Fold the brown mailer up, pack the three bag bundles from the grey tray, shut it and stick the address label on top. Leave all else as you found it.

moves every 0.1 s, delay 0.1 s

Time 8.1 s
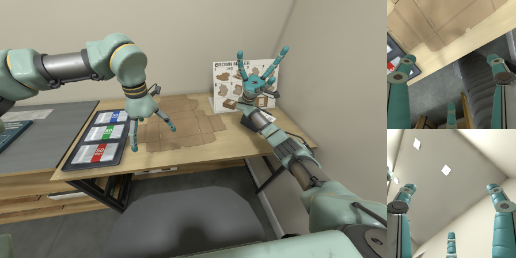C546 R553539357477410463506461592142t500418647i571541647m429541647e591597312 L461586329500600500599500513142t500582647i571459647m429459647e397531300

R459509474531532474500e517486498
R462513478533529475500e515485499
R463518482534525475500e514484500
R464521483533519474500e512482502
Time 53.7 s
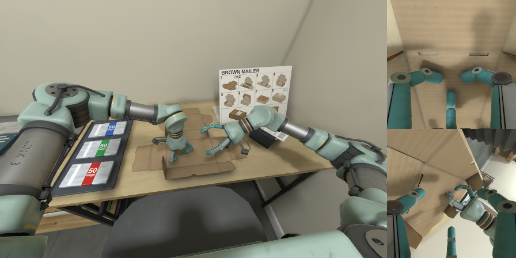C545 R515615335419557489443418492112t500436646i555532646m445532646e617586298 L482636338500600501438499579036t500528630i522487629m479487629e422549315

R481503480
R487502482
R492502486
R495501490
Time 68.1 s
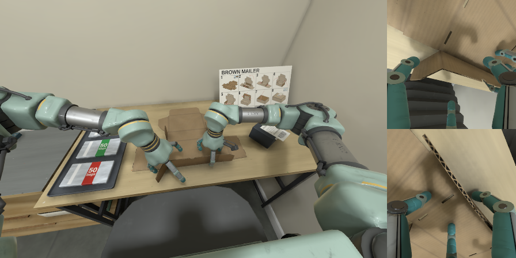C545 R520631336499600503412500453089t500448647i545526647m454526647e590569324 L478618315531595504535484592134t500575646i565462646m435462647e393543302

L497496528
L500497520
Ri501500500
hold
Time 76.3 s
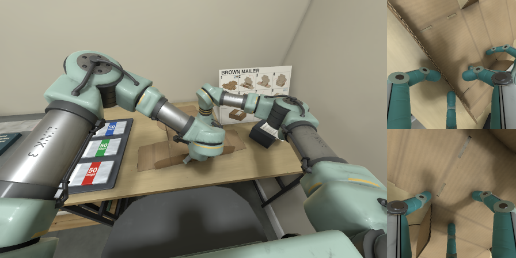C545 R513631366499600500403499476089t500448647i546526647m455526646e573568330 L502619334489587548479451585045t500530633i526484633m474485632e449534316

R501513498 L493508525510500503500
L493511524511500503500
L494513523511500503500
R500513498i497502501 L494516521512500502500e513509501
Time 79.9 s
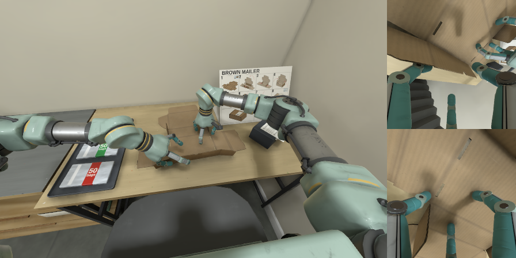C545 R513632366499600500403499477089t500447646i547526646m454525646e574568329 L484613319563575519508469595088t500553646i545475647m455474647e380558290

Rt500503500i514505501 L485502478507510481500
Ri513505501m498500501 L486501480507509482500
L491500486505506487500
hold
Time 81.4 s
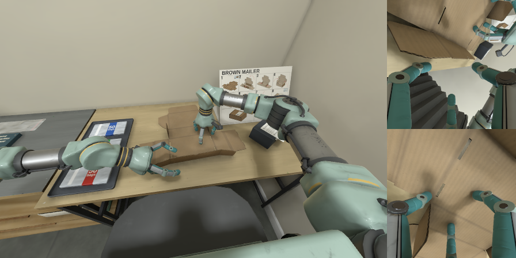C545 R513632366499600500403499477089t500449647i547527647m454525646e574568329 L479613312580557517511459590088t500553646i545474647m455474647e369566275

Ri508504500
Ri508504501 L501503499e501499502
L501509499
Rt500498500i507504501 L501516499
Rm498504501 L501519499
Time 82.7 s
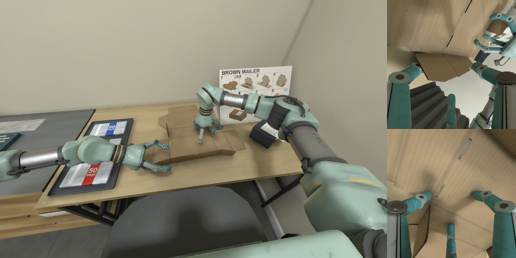C545 R513631366499600500403499477090t500448646i547526646m454525647e574568329 L468618322580557516511459590088t500553646i545474647m455474647e367566272

Ri504503501 L507492533e514498523
Ri504503502 L515493532
Rm499504501 L523494528
Ri503503502 L528496522
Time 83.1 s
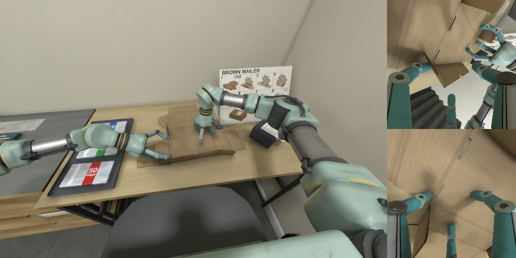C545 R513631366499600500403499477090t500447646i547526646m454527646e574568329 L471616332581557516511459590089t500553646i545473647m455474647e372566280

Rm500504501 L532497515
L534499508
L534500500
L532502493
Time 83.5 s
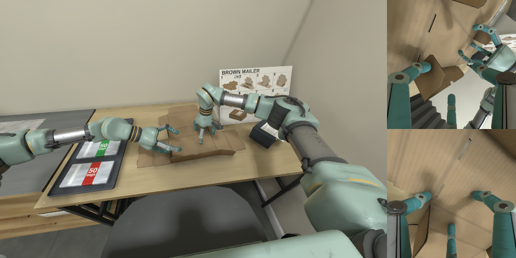C545 R513631366499600500403499477090t500447646i547526647m454527647e574568329 L482615337580557516511459590089t500553646i546473647m455474647e379565289

Rt500499501 L527503489
Ri502503501 L522503487
Rm501503500 L516502488
L510502490e506494506
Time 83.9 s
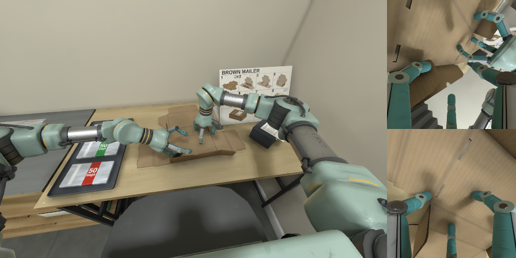C545 R513631366499600500403499477090t500448647i546527647m454527647e574568329 L491616334580557516511459590089t500553646i546474647m455474647e384563294

Rt500502500i497499500m504499500 L506500493
Rt500506500i492496500m508495500 Li498500500
Rt500506499 L502500498
hold
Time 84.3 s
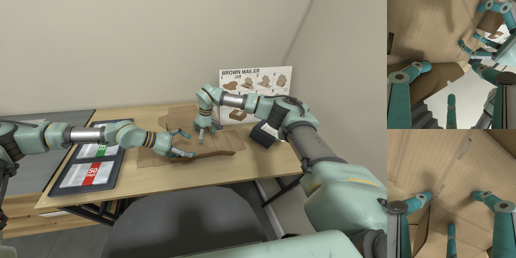C545 R513632366499600500403499476090t500447647i546526646m454526646e574568329 L493617332580557517511459590089t500553646i546474647m455474647e384561295

Rt500505500i493497501m507497500
Rt500501500i495498501m506498500
Ri496499501m504499500 L501494501t500491500i492504499m507504499
Rt500499501i497499501 L500486502t500488496i489506495m510506495
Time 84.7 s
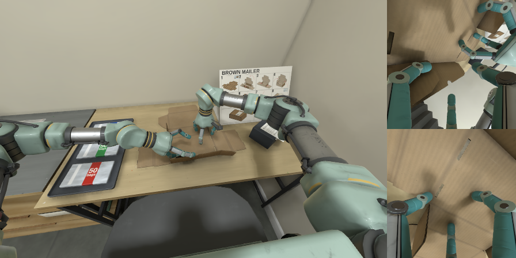C545 R513632366499600500403499476087t500450646i546526646m455525646e574568329 L493617332580557516511459590086t500551647i544475646m456475647e385561295

Rm502500501 L499474505500499501500t500488495i489506494m510506494
Ri498500501 L498464507499498502500t500490491i489506488m511506489
Rt500499500m501500501 L498465509497495504500t500489489i491505490m510505490
L498477509493491507500t500489495i494503498m507504498
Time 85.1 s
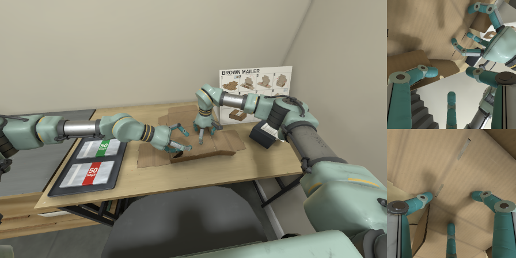C545 R513632366499600500403500476087t500450646i546525646m455525646e574568329 L491605335578560518509461592049t500533635i528484634m472484635e384554295

Rt500498500 L498494507489486511500t500490497i488506497m512507496
Ri499500501 L498505507487482514500t500487496i481510492m518511492
L497510507486479516500t500506501i500500497m499499497
Rm501501500 L497513508486478517500t500506498m493496499e529473517
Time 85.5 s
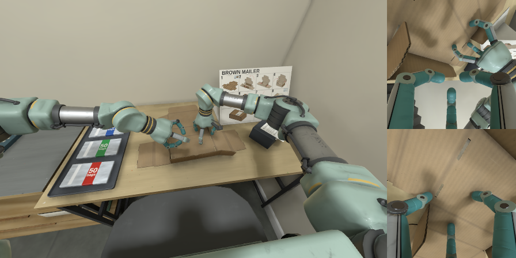C545 R513632366499600500403499476087t500450646i546525646m455525646e574568329 L490607337563574523494476597030t500527634i518490631m482489631e390543298

R503507497 L496515507485477518500t500507501e533475518
R503498496 L497515507485478518500t500501498m495497501e538477519
R503484494 L497515507484478518500e540481519
R503466493 L497515507484478518500e543484519
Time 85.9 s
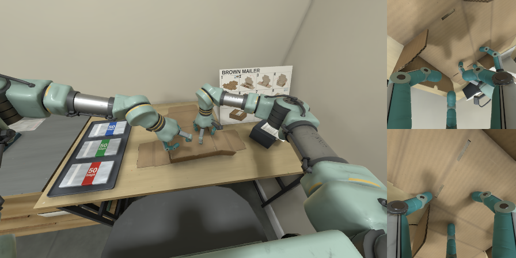C546 R514629364500600500403500476087t500449647i545526646m455526646e574567328 L488613339539590521471490595044t500531633i525485633m474485633e401535303

R503451492500500501500t500499500i501500500m500500501 L497514506485477518500
R503449489500500503500 L497515505485477518500
R506456481498500508500m499500500 L497515506486479517500
R512464472496501515500 L497516506487481515500
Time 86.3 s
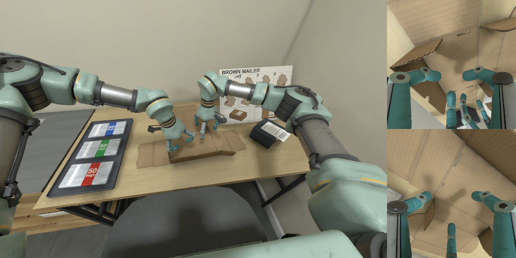C545 R514615361496600500403496476088t500448647i545526646m455526647e579558328 L486618342517598513450498587044t500531633i525485633m474485633e417531310

R519473462494501523500 L497520506488483513500
R523479455493501528500 L498526504490485511500
R524483450493501531500 L498531503493489509500
R524484449493501532500 L499533501
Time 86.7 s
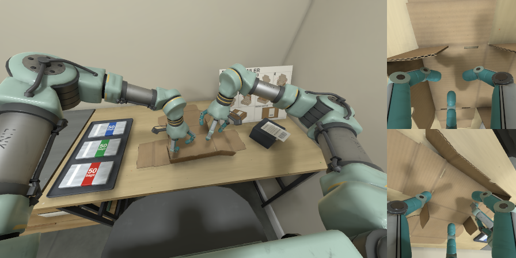C546 R521606344462592492410461479089t500448647i546526646m454526646e600565317 L484628343501600501434500575044t500531633i525485633m474485633e427535313

R523485448492501533500 L498531500
R523485449492501533500 L499527499
R521488451492501532500 L498520499
R519494456493501529500
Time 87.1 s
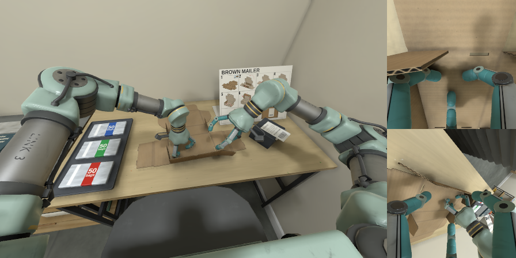C545 R528600327430570486431429485089t500448647i546526646m454526646e621576297 L484635344500600501434499575043t500530632i525486631m475485631e429542316

R514506468494500522500 Li498501501m501501501
R508520483496500513500 Lt500498500i495502499m504503499
R502531494498500506500 Lt500496500i494503499m506504499
R499539500 Li494503499m506504499
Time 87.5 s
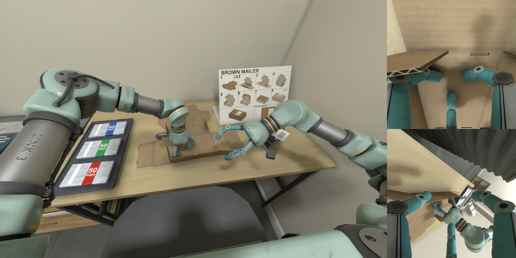C545 R531605321420558484443418488089t500448647i546526646m454526646e629580284 L484636345500600501433499575038t500529630i522487629m477487630e429542316

R499533500 L499509497t500497501i498501501m502502501
R500520500 Lt500499502i501500502m499500502
Li503499502m497499502
Lt500500503i504498503m496498503
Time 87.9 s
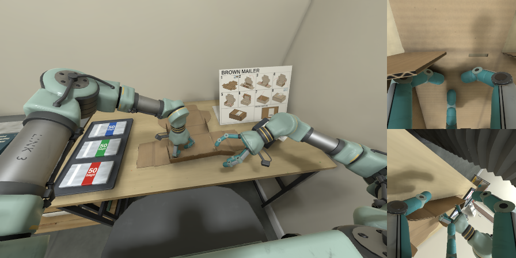C545 R531614321420557484444418489089t500448647i546526646m454526646e629583282 L484636345500600502433498575034t500528630i520488629m480488629e430542316

Lt500501502
hold
R499502500 Li505498503m495497503
R499509501
R499515502 Lt500502503i505497504
R499518503
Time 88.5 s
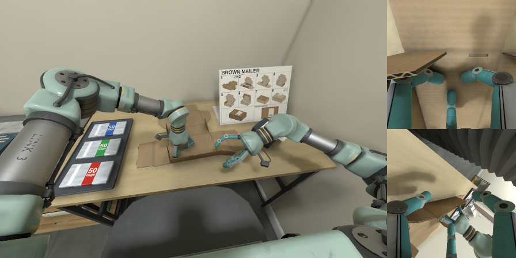C545 R531617322420557484444418489089t500448647i546526646m454526646e629584282 L484636345500600502433498575034t500528629i520488629m480488629e430542316

R504514506
R511506512
R516498519
R516493526
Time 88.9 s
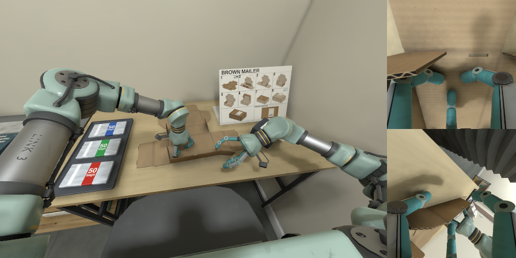C545 R534620325420557484444418489089t500448647i546526646m454526646e628585283 L484636345500600502433498574034t500528629i520488629m480488629e430542316

R511492530
R504491532
R495491532
R488490531
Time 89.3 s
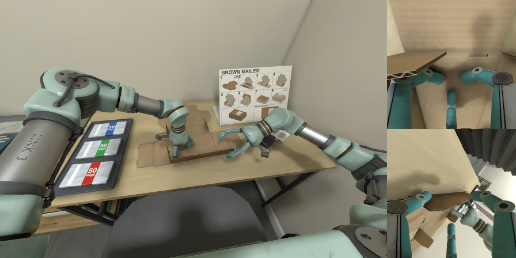C545 R537618336420557484444418489089t500448647i546526646m454526646e625585288 L484636345500600502433498574034t500528630i520488629m480488629e430542316

R480491528
R474492524
R468493517
R465495509
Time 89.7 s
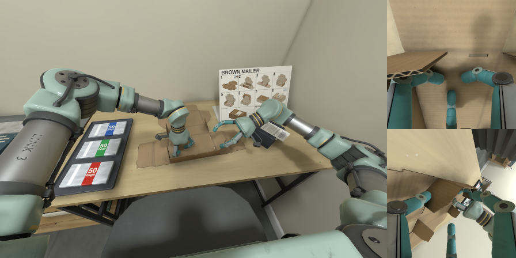C545 R529615345420557483444418489089t500447647i546526646m454526646e617587298 L484636345500600502433498574034t500528629i520488629m480488629e430542316

R465497501
R466499493
R469500487
R473502481
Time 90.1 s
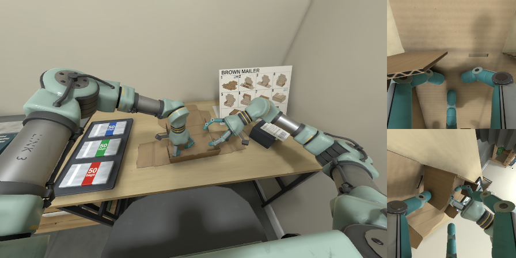C545 R517615344420558484443418489089t500447647i546526646m454526646e611589302 L484636345500600502433498574034t500528629i520488629m480488629e430542316

R478503479t500501500
R485503479
R490503482e502502497
R495502486
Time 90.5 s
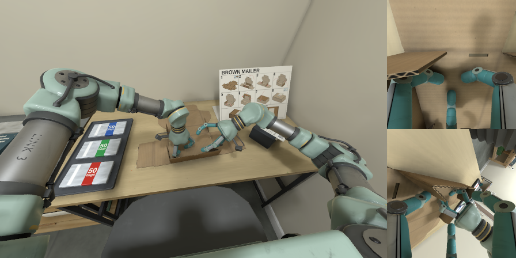C545 R511616337420558484444418488089t500447647i546526646m454526646e611592301 L484636345500600502433498574034t500528629i520488629m479488629e430542316

R497501491t500501500
hold
Rt500501500
R499499499
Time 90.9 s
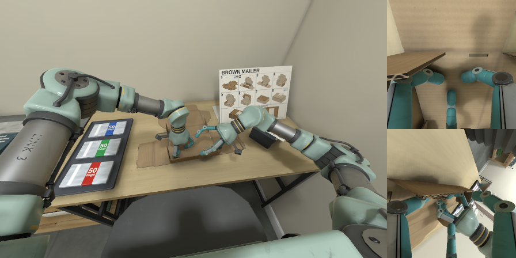C545 R511617335420557484444418489089t500448647i546526646m454526646e612591300 L484636345500600502433498574034t500528629i520488629m480488629e430542316

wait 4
R500499497 L500508494 B502500500
R500499493 L501508490 B506500500
R501500490 L501508486 B510500500
R501500489 L501508485 B511500500
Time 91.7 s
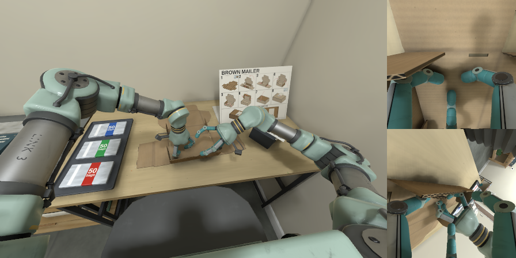C545 R511616334420557484444418488089t500448647i546526646m454526646e612591301 L484636344500600502433498575034t500528630i520488629m479488629e429542317

R501500489 L501508486 B510500500
R500499491 L501508489 B507500500
hold
hold
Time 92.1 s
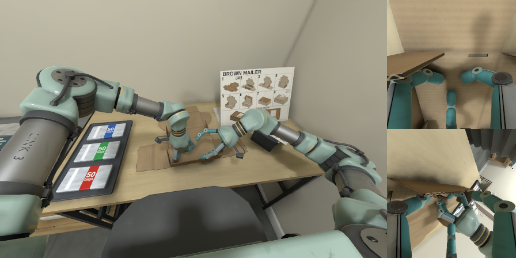C545 R512617330420558484444418489088t500448647i546526646m454526646e614591298 L485636340500600502433499574034t500527630i521488629m479487629e429541315

hold
Rt500499500
R499499499
hold
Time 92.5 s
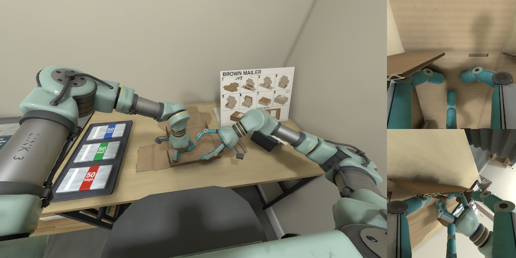C545 R511617330420557484444418488088t500448647i546526646m454526646e614591298 L485636340500600502433498575035t500528630i520488629m479488629e429541316

hold
hold
R499490501t500505500i495498500m505498500 L499499499500500500500
R499480503t500512496i489494496m511494496
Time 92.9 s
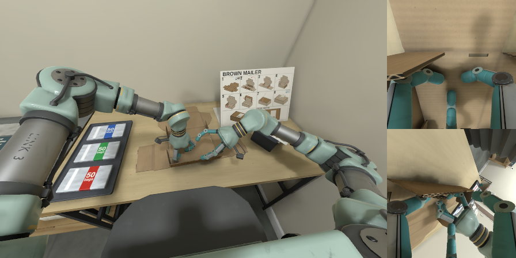C545 R511616330420557484444418489087t500448647i545526646m455526646e614591298 L485636340500600502433498575035t500528630i521488629m479487629e429541316

R499467507t500512495i489494495m511494495
R498461509500500499500t500511492i490494492m510494492 Lm497499502
R499463514500499495500t500511490i489494489m511494489
R499471520499498489500t500510495i496498499m504498499
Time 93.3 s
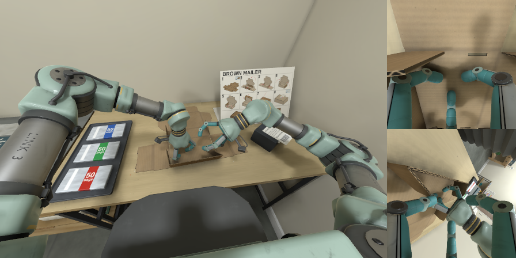C545 R511605333421559484442419489055t500464638i531518638m469518638e613585302 L485635340499600502433498574038t500529632i522487631m477486631e429540315

R501485528498497482500t500508499i490494498m510494498
R502496535497496476500t500495503i499499497m501499497
R503504539496495472500t500496499i500500495
R503508541496495470500t500498496i502501496
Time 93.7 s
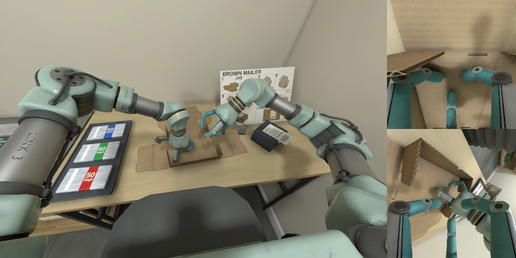C545 R513602345438576478425435488046t500466638i526515634m475515634e602573315 L485635340499600502433498574038t500529632i523487631m477486631e429540315

R503509542497495470500t500504495i499500498m501500498
R503510542497495469500t500506498i491495495m509495495
R504510542497495469500t500499501i499500500m501500500
R504510541497495469500t500500499i499499500m501499500
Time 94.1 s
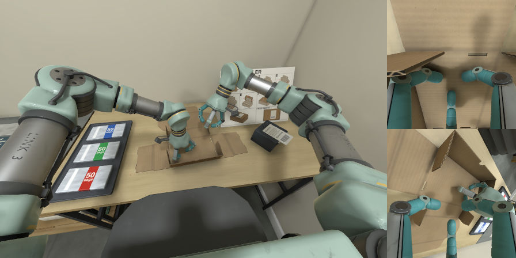C545 R515607359471591470407465485037t500470634i522513630m479513630e582558327 L485635340500600502433498574038t500529632i523487631m477486631e429540315

R503509536498496473500i504502502m495502502
R502507530499496477500
R502507526499497480500
R502504518500497485500
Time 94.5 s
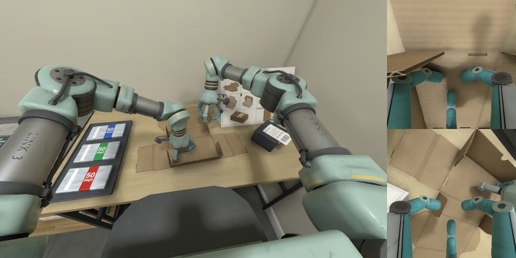C546 R517610371500594467402493481043t500470632i525514632m474514632e556550331 L485635340500600502433498574039t500529632i523487631m477486631e429540315

hold
R500499501
hold
R500500498500500500500
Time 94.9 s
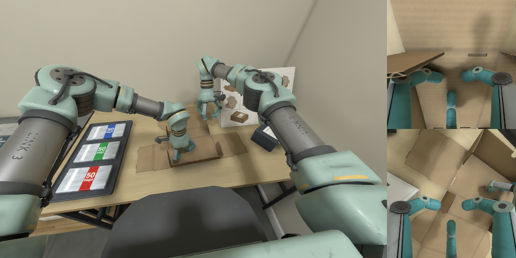C546 R518610374507594467402500480044t500470632i525515632m474515632e548549331 L485635340500600502433498574039t500529632i523487631m476486631e429540315

hold
hold
R500503497 L499497499
R500506497 L500491498t500503504i506497504m496498504
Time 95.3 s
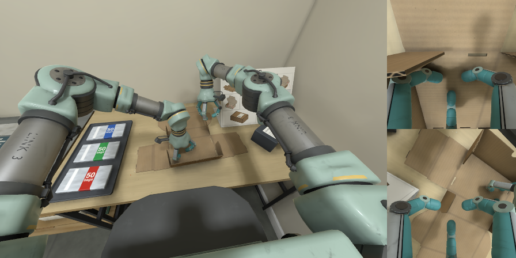C546 R518611374507594467402500480044t500470632i525515632m474515632e547550331 L485635339500600502433498574039t500529632i523486631m476486631e429540315

R500512496 L501484498500502500500t500511511i513493511m489494510
R500514496 L503479499500504500500t500518513i515491512m482490513
R501515496 L506481499500508500500t500518510i516491511m486492510
R501513496 L509485500500512500500i512494506m488493506
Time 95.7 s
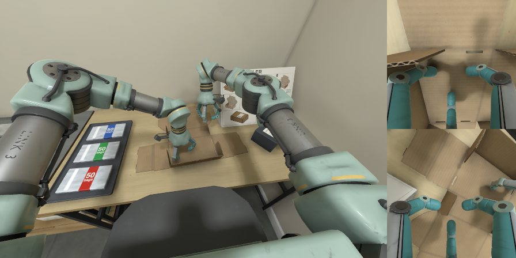C546 R518615374507594466402500480044t500470632i525515632m474515632e548553331 L486630339500600502436499577075t500546645i539477644m460477644e429536314

R500511497 L513490500500516500500t500506501
R500509497 L514492500500519500500t500503500
R500509497 L516494500500521500500i501499500
R500508497 L516495501500521500500
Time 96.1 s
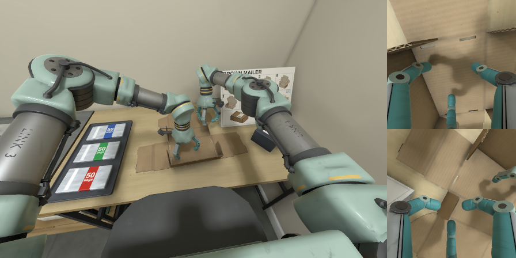C546 R518619374507594466402500480044t500470632i525515632m474515632e548555331 L490627340500600501454499589088t500552647i545474647m455474647e433535314

R500508497 L515496501500520500500
R500507497 L513499500500517500500
R500508497 L510503500500513500500
R500507497 L507509499501510500500
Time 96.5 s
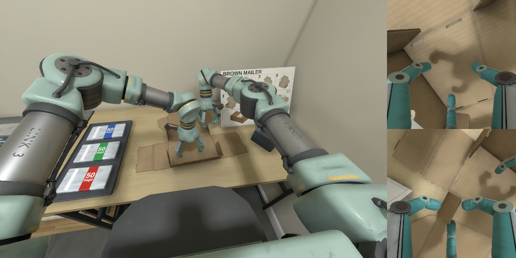C546 R518623374507594467402500480044t500470632i525515632m474515632e547557331 L496627340500600501476499597089t500552647i545474647m455474647e438535315

R500505497 L504514499
L501516499
R504499498 L500512499
R507499498 L499506499500500500500
